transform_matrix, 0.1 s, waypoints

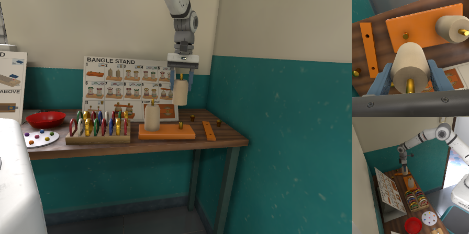R 655 232 184, 0 0 -100, -79 62 0, 55. Base. Camera 164 -290 302, 64 70 -32, 75 -66 7
matrix: -0.618 -0.786 -0.002 0.655 -0.786 0.618 -0.002 0.232 0.003 0.001 -1.000 0.184; gripper: 0.055
base: 0.000 0.000 0.000

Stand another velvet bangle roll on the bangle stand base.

matrix: -0.542 -0.840 -0.003 0.661 -0.840 0.542 -0.001 0.232 0.003 0.002 -1.000 0.169; gripper: 0.046
